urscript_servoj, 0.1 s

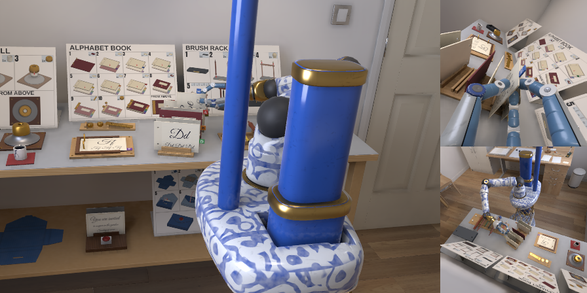R joints 61 76 64 97 21 43 -25, 591 78 940, 27 94 -22, 96 -28 1, 15, tips 0 -16 146, 13 8 146, -13 8 146. Torso joints 508. Base. Camera -970 426 1476, 88 -24 -41, -23 -97 6
servoj([1.0579, 1.3312, 1.1253, 1.6844, 0.3726, 0.7537, -0.4422])
rq_move(229)
set_thumb([0.000, -0.016, 0.146])
set_index([0.013, 0.008, 0.146])
set_middle([-0.013, 0.008, 0.146])
set_torso([0.508])
set_base([0.000, 0.000, 0.0000])

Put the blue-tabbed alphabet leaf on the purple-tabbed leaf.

servoj([1.0621, 1.3501, 1.1272, 1.6801, 0.3758, 0.7604, -0.4514])
rq_move(243)
set_thumb([0.000, -0.012, 0.146])
set_index([0.009, 0.005, 0.146])
set_middle([-0.009, 0.005, 0.146])
